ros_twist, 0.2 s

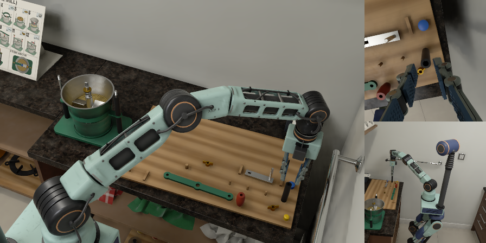R 472 -488 955, -1 1 -100, 4 -100 -1, 30. Base. Camera -432 -477 2013, 66 25 -71, 38 -92 2

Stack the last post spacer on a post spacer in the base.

twist: {linear: {x: -0.001, y: -0.002, z: -0.005}, angular: {x: 0.00, y: 0.00, z: 0.00}}
gripper: {position: 0.030}
cmd_vel: {linear: {x: 0.000, y: 0.000}, angular: {z: 0.00}}
